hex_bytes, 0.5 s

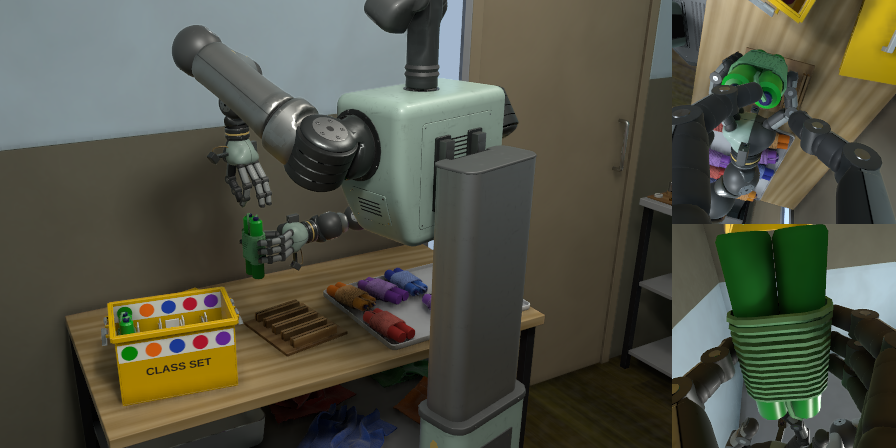R -207 675 1673, -80 1 -60, 60 -1 -80, 67, tips 0 -44 145, 23 41 146, 0 41 147, -23 41 146. L -236 551 1700, 4 100 -3, -73 4 68, 66, tips 0 13 145, 23 -26 147, 0 -71 147, -23 -69 147. Base. Camera 963, 0 35 94, 100 1 0

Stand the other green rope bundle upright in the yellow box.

8008018058008008009538008008008008008008008008008008008007DC7F48097EF7F28227708008218008007DA8028007F37F9800800800800800800
